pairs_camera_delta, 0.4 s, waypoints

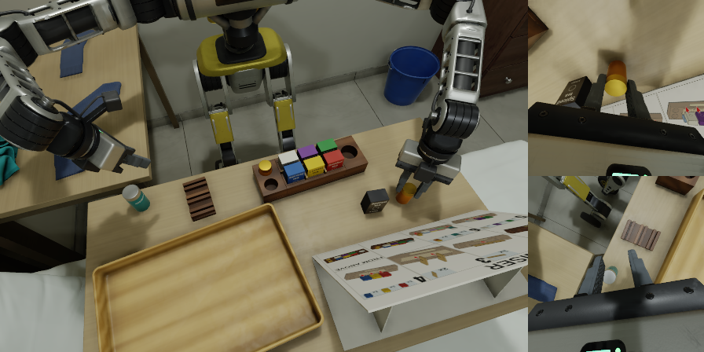R -261 -38 613, 29 16 94, 81 49 -33, 37. L 342 31 708, -3 64 77, 89 36 -27, 31. Base. Camera 1471, -5 -51 -86

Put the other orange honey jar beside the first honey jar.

R: position x=+0 y=+0 z=+0 | L: position x=-1 y=-9 z=-15 rotation rx=+0.1 ry=+0.0 rz=+0.0 grip=-31 | base forward=+0 left=+0 turn_left=+0.0
